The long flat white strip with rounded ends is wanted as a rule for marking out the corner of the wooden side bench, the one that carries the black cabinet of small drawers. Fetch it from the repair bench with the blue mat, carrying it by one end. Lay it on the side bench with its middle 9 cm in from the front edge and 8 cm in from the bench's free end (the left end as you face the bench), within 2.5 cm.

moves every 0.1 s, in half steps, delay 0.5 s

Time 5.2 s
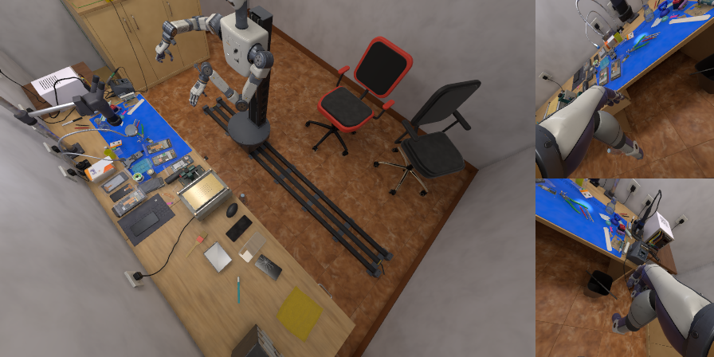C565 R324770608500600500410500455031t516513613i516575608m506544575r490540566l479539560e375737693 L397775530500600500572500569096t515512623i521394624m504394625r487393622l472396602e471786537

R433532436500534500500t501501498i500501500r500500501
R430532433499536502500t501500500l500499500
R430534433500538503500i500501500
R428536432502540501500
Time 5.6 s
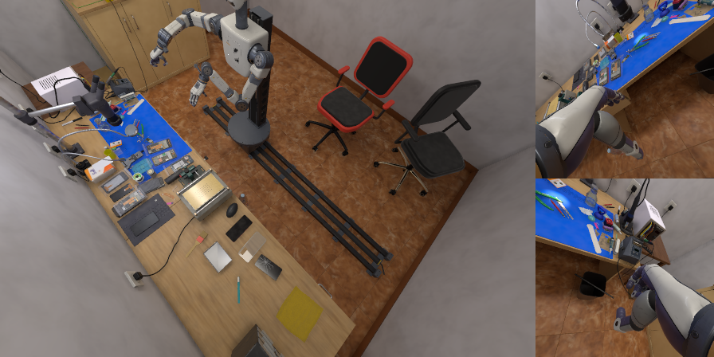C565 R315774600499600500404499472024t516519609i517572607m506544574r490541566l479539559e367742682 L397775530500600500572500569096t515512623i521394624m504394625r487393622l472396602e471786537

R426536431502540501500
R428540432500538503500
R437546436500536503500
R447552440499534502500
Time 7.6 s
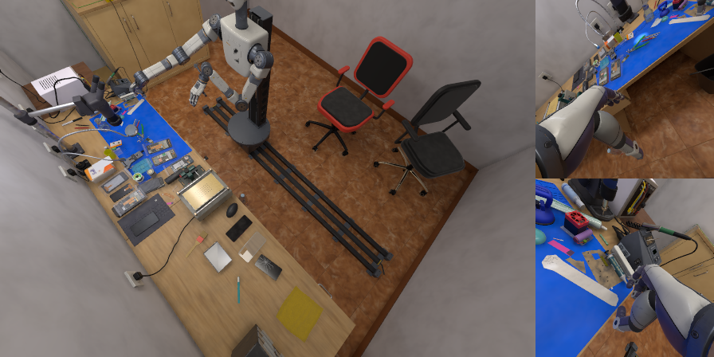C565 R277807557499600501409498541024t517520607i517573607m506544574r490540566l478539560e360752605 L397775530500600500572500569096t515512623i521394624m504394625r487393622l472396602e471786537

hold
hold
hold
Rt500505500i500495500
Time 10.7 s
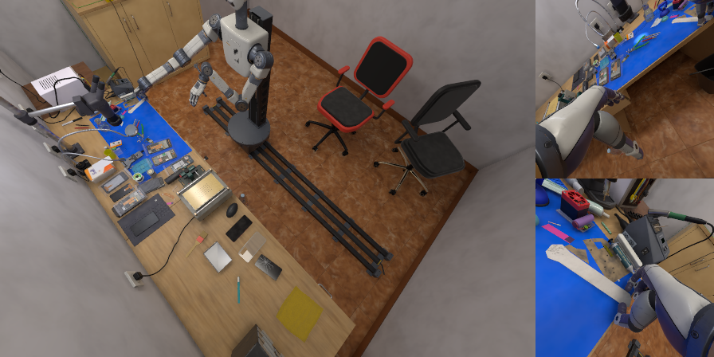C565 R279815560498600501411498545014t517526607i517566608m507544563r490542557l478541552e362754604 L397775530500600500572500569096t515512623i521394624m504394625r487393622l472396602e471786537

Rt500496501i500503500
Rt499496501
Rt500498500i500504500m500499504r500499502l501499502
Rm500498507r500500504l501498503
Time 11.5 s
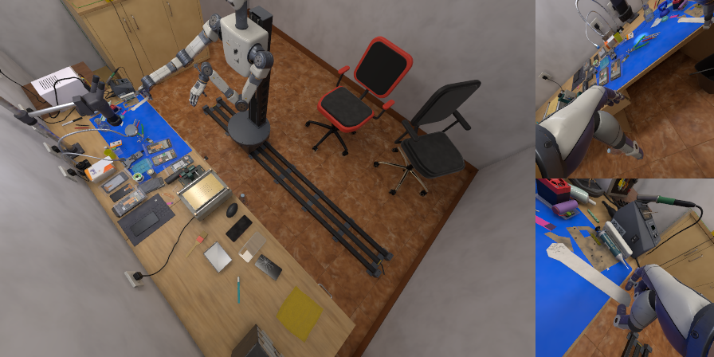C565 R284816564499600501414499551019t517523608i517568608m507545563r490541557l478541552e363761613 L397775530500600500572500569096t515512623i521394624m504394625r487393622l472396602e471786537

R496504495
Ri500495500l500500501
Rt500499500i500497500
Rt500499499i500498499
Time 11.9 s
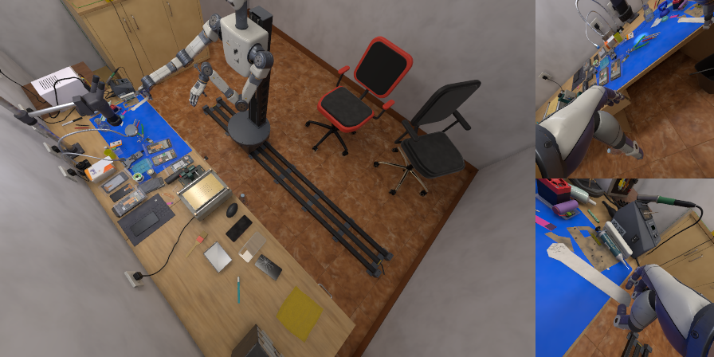C565 R284816564499600501414499551018t517523607i517571608m507543571r490541562l479539556e363760613 L397775530500600500572500569096t515512623i521394624m504394625r487393622l472396602e471786537

Rt500502498i501496498m500500498r500500498l501500498
R500500500m500500497r500500497l501500497
R500492500t501505499i501496499
R500480500t500504499m500500497r500500497l500500497
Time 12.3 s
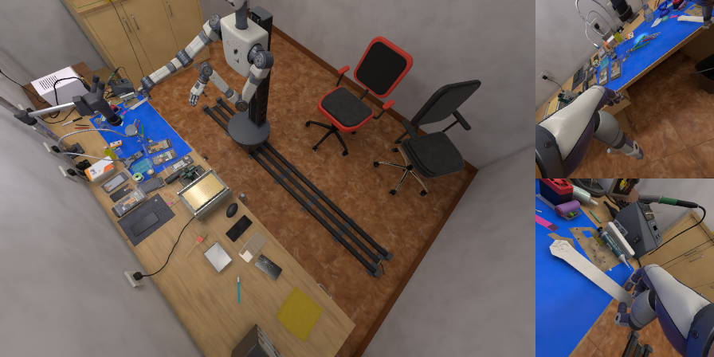C565 R284816563499600501414499551013t517527607i517566608m507544574r490541566l478539560e363760611 L397775530500600500572500569096t515512623i521394624m504394625r487393622l472396602e471786537

R500464500m500500497r500500497
R500448500497500500500m500500497l500501498
R505430496492500504500r500501498
R512418489488500506500
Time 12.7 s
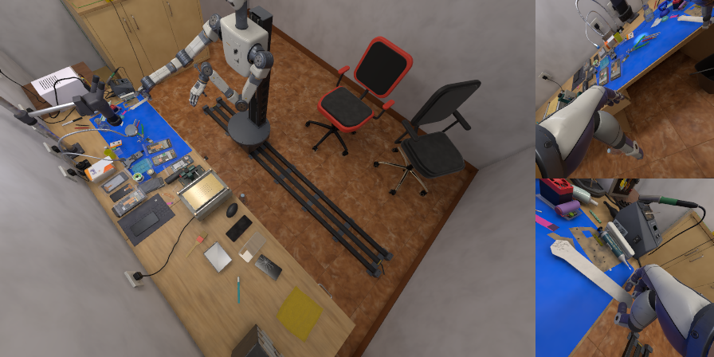C565 R284816563499600501414499551013t517527606i518566608m507544571r490540564l479539557e363760611 L397775530500600500572500569096t515512623i521394624m504394625r487393622l472396602e471786537

R523410482487500508500e492496526
R527410475487500508500
R527418472487500508500
R526432474488500506500
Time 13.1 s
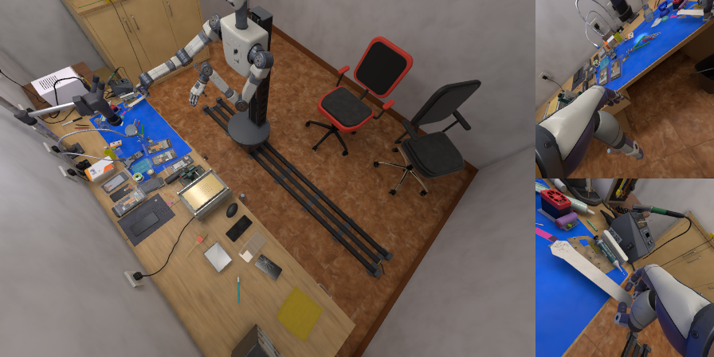C565 R284805563498600498414499551013t517527607i518566609m507544568r490541560l479540555e362759614 L397775530500600500572500569096t515512623i521394624m504394625r487393622l472396602e471786537

R521448478492500504500
R514460483493500503500
R509478491
R502492497
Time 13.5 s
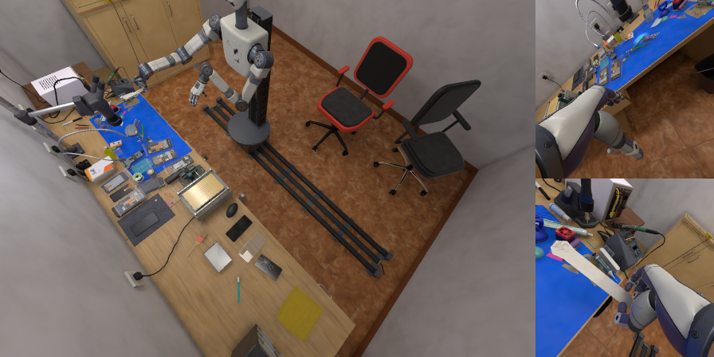C565 R288789559492599490414499551013t517527607i518566609m507544568r490541560l479540554e361759618 L397775530500600500572500569096t515512623i521394624m504394625r487393622l472396602e471786537

hold
hold
hold
Le500496483
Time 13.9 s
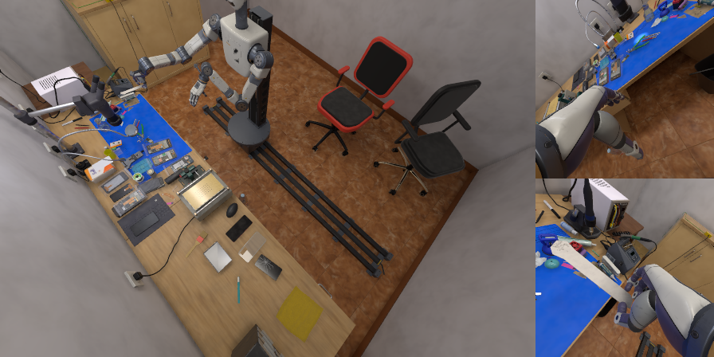C565 R292778555489598484414499551013t517527607i518566609m507544568r490541560l479540554e361758618 L397775530500600500572500569096t515512623i521394624m504394625r487393622l472396602e471786537

Le500494473
hold
hold
hold
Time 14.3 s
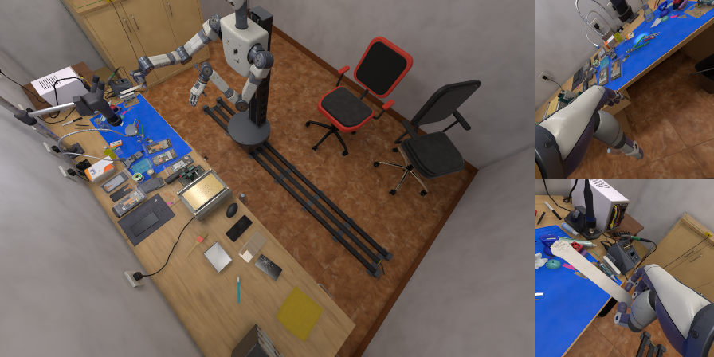C565 R292778555490598484414499551013t517527607i518566609m507544568r490541560l479540554e361758617 L397775530500600500572500569096t515512623i521394624m504394625r487393622l472396602e471786537

hold
B500503500
B500508501
B500514502
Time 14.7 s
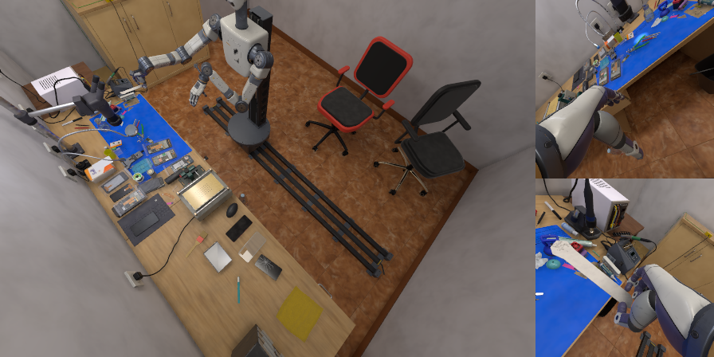C565 R292778555490598484414499551013t517527607i518566609m507544568r490541560l479540554e361758617 L397775530500600500572500569096t515512623i521394624m504394625r487393622l472396602e472785534

B500519502
B500525502
B500531503
B500536504
B500540504
B501545505
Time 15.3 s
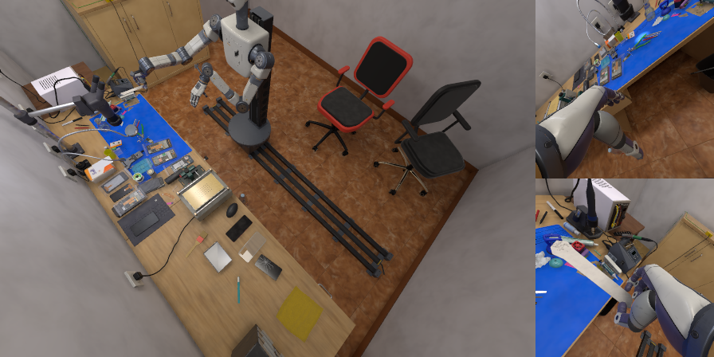C565 R295778551490598483414500550013t517527607i518566609m507544568r490541560l479540554e364758613 L400775527500600500572500570096t515512623i521394624m504394625r487393622l472396602e475785530

B501549505
B501554505
B501557506
B501561507
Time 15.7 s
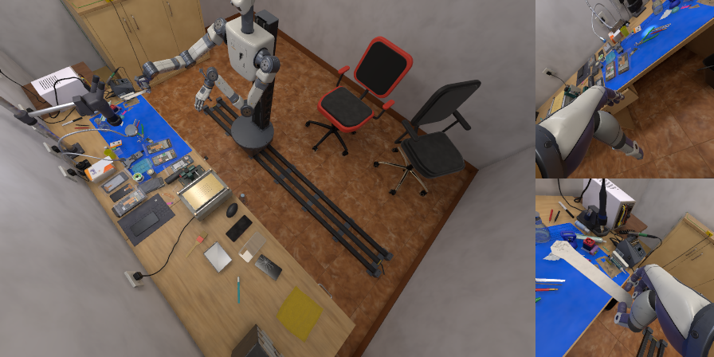C565 R304778541490598483413500550013t517527607i518566609m507544568r490541560l479540554e371758605 L408775518500600500571500570096t515512623i521394624m504394625r487393622l472396602e483785522

B502565507
B503567507
B503569507
B503571507
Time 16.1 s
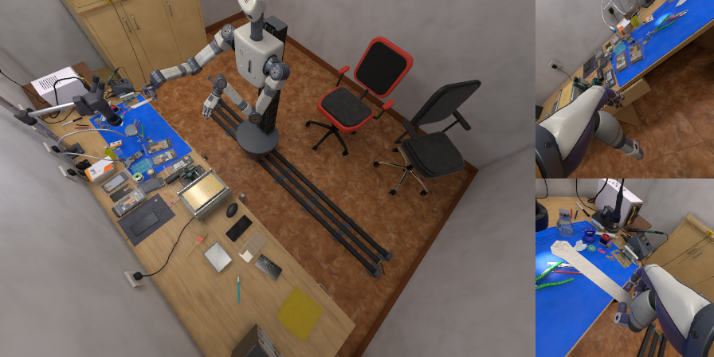C565 R321778521490598483412499548013t517527607i518566609m507544568r490541560l479540554e390758583 L426775499500600500570500571096t515512623i521394624m504394625r487393622l472396602e504785502

Ri500495497 B504573507
B504574507
R501500498 B504574508
B506575508
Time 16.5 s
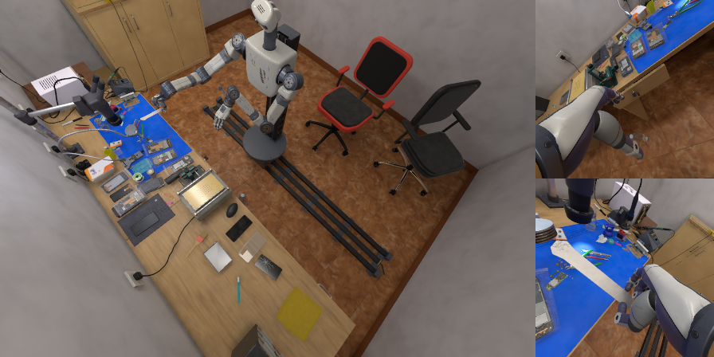C565 R342778496490598483411499546013t517527607i518566609m507544568r490541560l479540554e410758559 L448775476500600500568500573096t515512623i521394624m504394625r487393622l472396602e525785482

B506574508
B505574507
B506571507
B507570507
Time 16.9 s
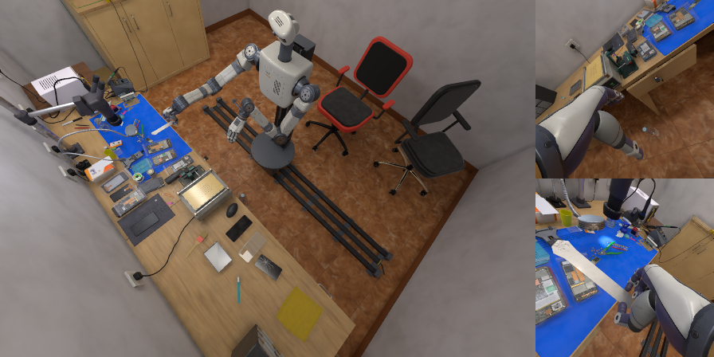C565 R363778473491598483411499545013t517527607i517566608m507544568r490541560l479540554e426758540 L468775455500600500567500574096t515512623i521394624m504394625r487393622l472396602e543785464

B507568507
B507566507
B506563507
B506560506
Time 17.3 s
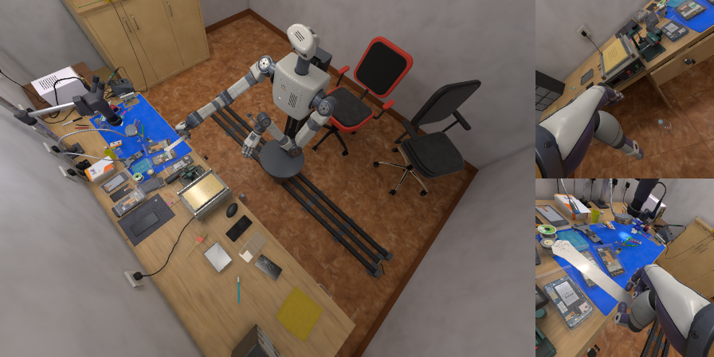C565 R387778445491598483410499543013t517527607i517566608m507544568r490541560l479540554e449758514 L493775430500600500565500576096t515512623i521394624m504394625r487393622l472396602e567785441

B507557506
B507552506
B506548505
B506543504
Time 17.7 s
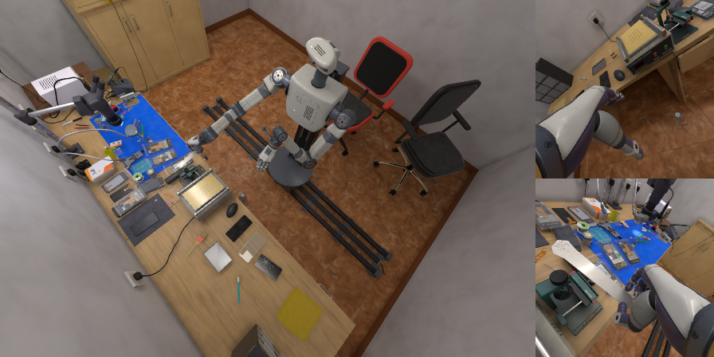C565 R409778420492598483409499541013t517527607i517566608m507544568r490541560l479540554e469758490 L515775407500600500564500577096t515512623i521394624m504394625r487393622l472396602e589785419

B506539504
B504534504
B504529503
B504523502
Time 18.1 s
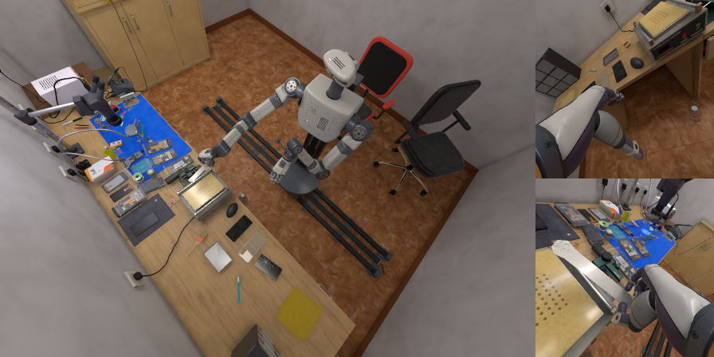C565 R428778398492598483408499539013t517527607i517566608m507544568r490541560l479540554e487758470 L534775387500600500562500578096t515512623i521394624m504394625r487393622l472396602e608785401

B502518502
B501513502
B502507501
B501503500
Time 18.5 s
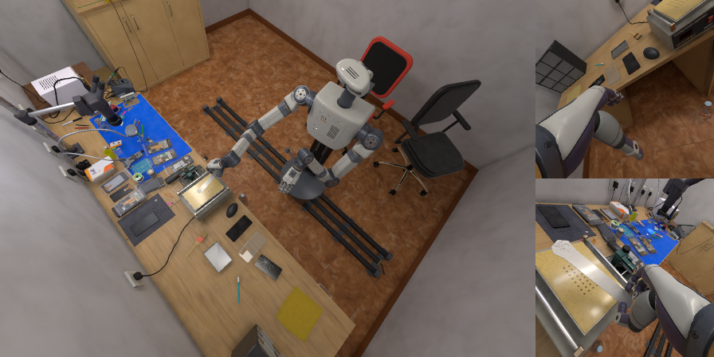C565 R441778384492598482407499538013t517527607i517566608m507544568r490541560l479540554e499758456 L547775374500600500561500579096t515512623i521394624m504394625r487393622l472396602e621785389

B500504500
B501510501
B503516502
B504522502
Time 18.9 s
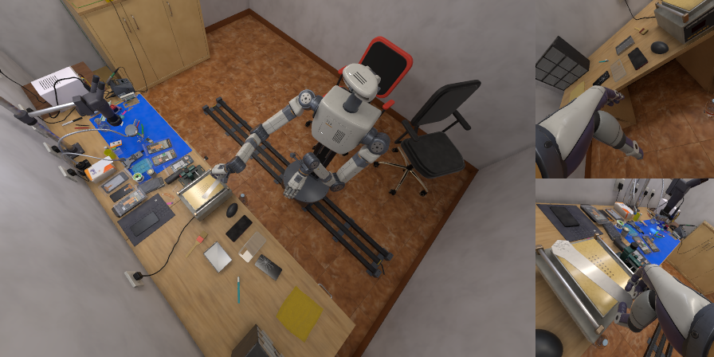C565 R448778376492598482407499537013t517527607i517566608m507544568r490541560l479540554e505758448 L554775367500600500561500579096t515512623i521394624m504394625r487393622l472396602e627785382

B504527502
B505533503
B506537504
B507542504
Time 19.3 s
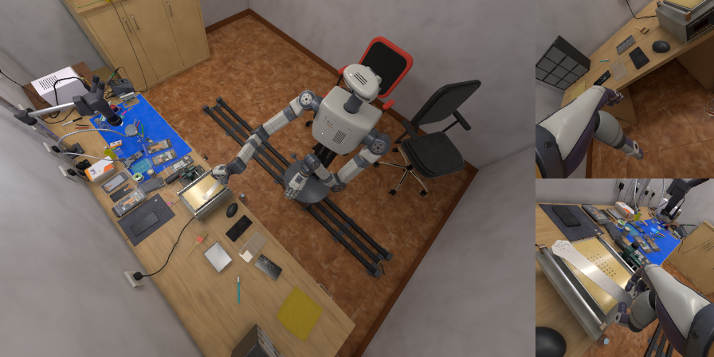C565 R448778375492598482407500537013t517527607i517566608m507544568r490541560l479540554e507758447 L555775366500600500561500579096t515512623i521394624m504394625r487393622l472396602e629785381

B507547505
B508551505
B510555505
B510559506
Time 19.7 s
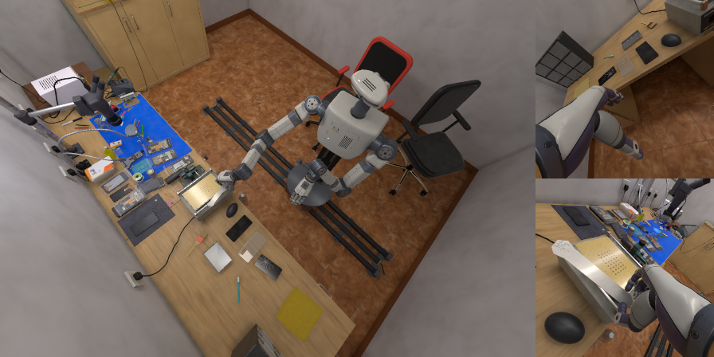C565 R457778365493598482407500536013t517527607i517566608m507544568r490541560l479540554e514758438 L564775357500600500560500580096t515512623i521394624m504394625r487393622l472396602e637785373

B511562506
B512565506
B512566507
B513568507
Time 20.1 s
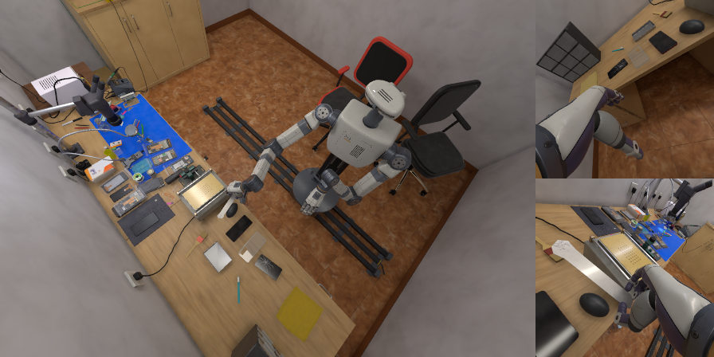C565 R472778348493598482406499535013t517527607i517566608m507544568r490541560l479540554e528758422 L579775342500600500559500581096t515512623i521394624m504394625r487393622l472396602e652785359

B514571507
B515572507
B516572507
B515572507
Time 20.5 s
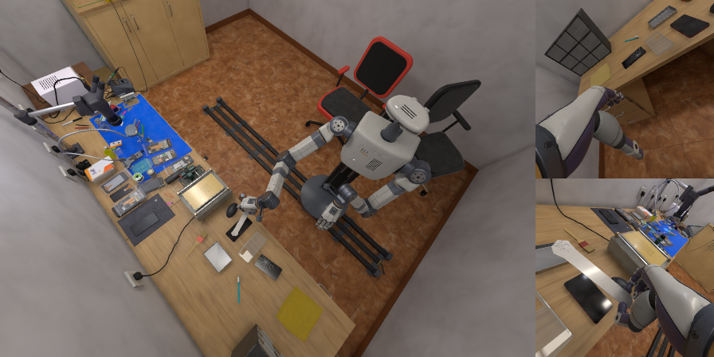C565 R492778326493598482406499534013t517527607i517566608m507544568r490541560l479540554e547758400 L599775321500600500558500582096t515512623i521394624m504394625r487393622l472396602e672785339

B515573507
B517573507
B517572507
B517571507
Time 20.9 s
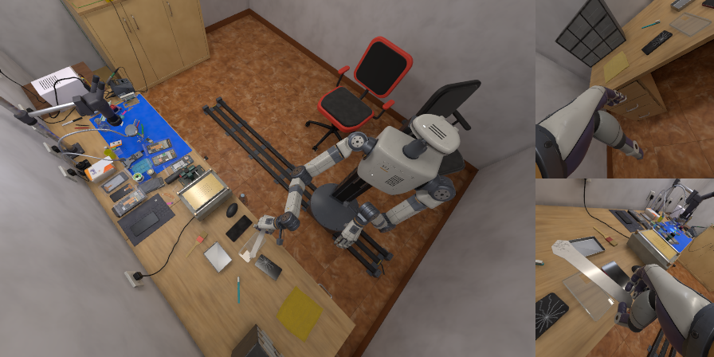C565 R516778300493598482405499531013t517527607i517566608m507544568r490541560l479540554e569758375 L623775297500600500556500583096t515512623i521394624m504394625r487393622l472396602e695785317

B517568507
B516566507
B515562507
B516559506
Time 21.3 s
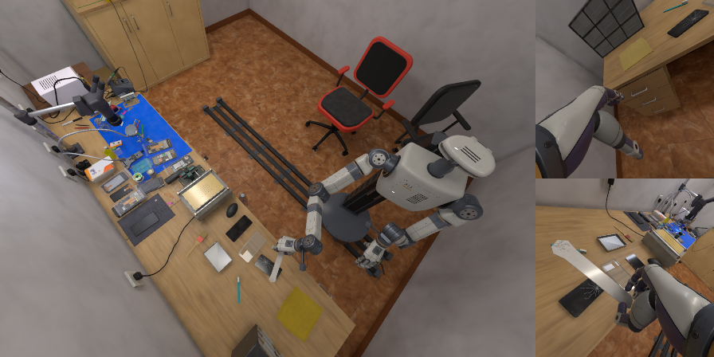C565 R540778273494598482404499530013t517527607i517566608m507544568r490541560l479540554e591758350 L647775273500600500554500584096t515512623i521394624m504394625r487393622l472396602e719785294

B515556505
B514553505
B513548505
B512544505
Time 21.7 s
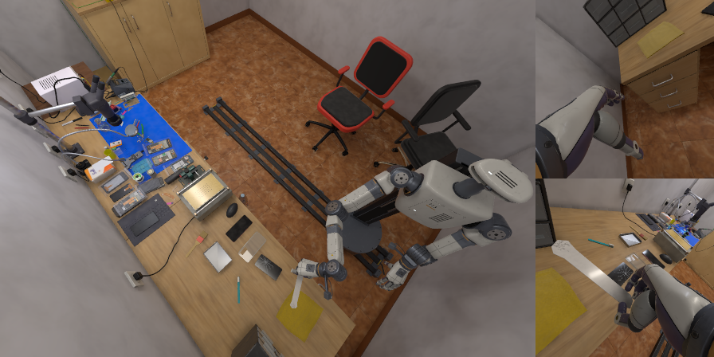C565 R563778247494598482404499527013t517527607i517566608m507544568r490541560l479540554e613758325 L670775249500600500552500585096t515512623i521394624m504394625r487393622l472396602e742785272

B512540504
B510535503
B508531503
B508525503
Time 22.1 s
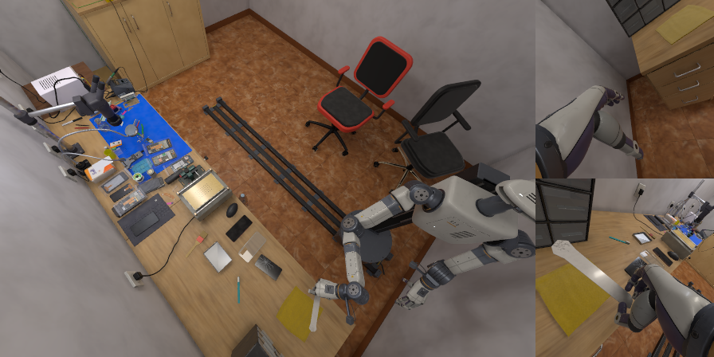C565 R585778223494598482403499526013t517527607i517566608m507544568r490541560l479540554e635758300 L692775228500600500551500586096t515512623i521394624m504394625r487393622l472396602e765785250

B506520502
B504515501
B503509501
hold
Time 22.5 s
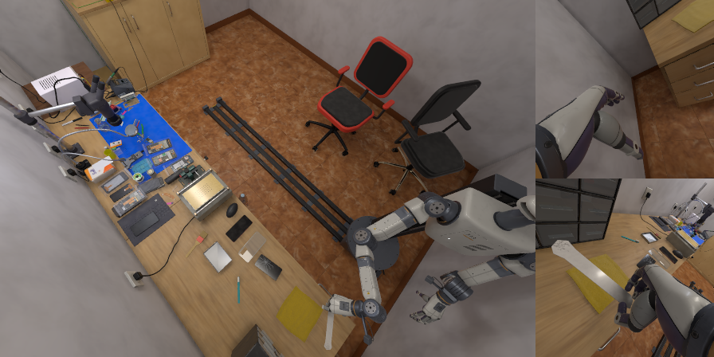C565 R597778210495598482403499525013t517527607i517566608m507544568r490541560l479540554e644758290 L703776216500600500550500587096t515512623i521394624m504394625r487393622l472396602e774785241

hold
hold
hold
hold
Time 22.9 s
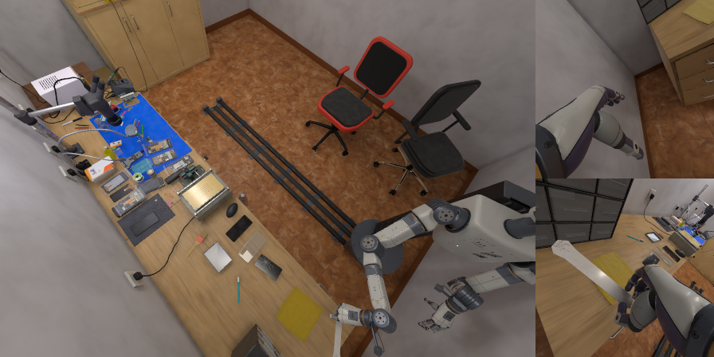C565 R604778203495598482403499524013t517527607i517566608m507544568r490541560l479540554e651758282 L711775209500600500549500587096t515512623i521394624m504394625r487393622l472396602e781785234

hold
hold
hold
R504516501503500500500
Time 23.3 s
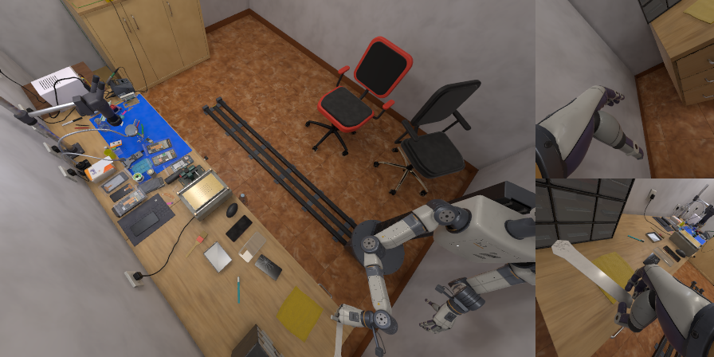C565 R604778202495598481403499524013t517527607i517566608m507544568r490541560l479540554e652758282 L711775208500600500549500587096t515512623i521394624m504394625r487393622l472396602e782785233

R510532500506500499500
R517552500510500497500
R520562499511500498500
R524578500514500498500
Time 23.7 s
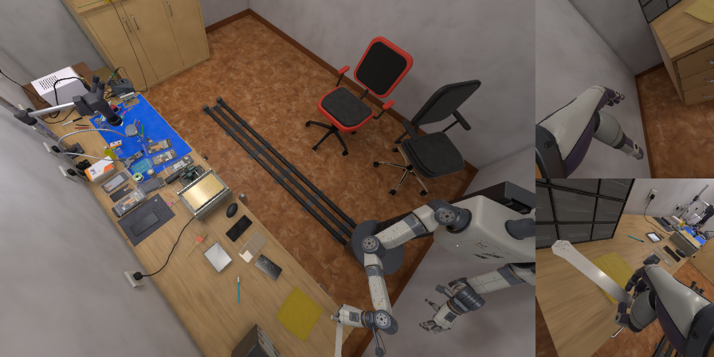C565 R605778202495598481403499524013t517527607i517566608m507544568r490541560l479540554e652758282 L711775208500600500549500587096t515512623i521394624m504394625r487393622l472396602e782785233

R526584498515500496500
R524582500515502496500
R522576501512502496500
R519568501508500499500
